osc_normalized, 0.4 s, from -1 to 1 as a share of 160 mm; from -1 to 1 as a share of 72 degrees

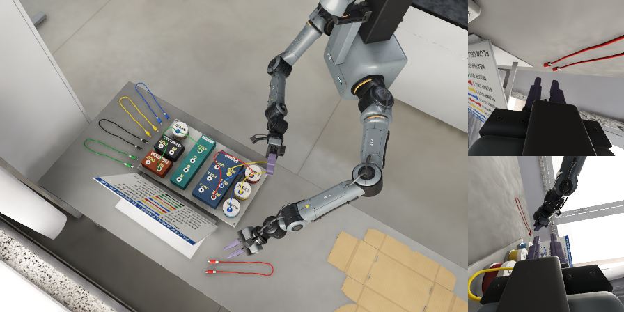R 483 371 905, 42 91 0, 0 0 100, 20. L 706 628 831, 81 12 -57, -17 98 -4, 21. Base. Camera 810 874 2249, -14 -40 -91, -97 24 4

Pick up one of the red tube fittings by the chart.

[-0.001, 0.003, 0.001, 0.000, 0.000, 0.000, 0.57, -0.001, 0.021, -0.083, 0.023, 0.005, -0.020, 0.55, 0.000, 0.000, 0.000]
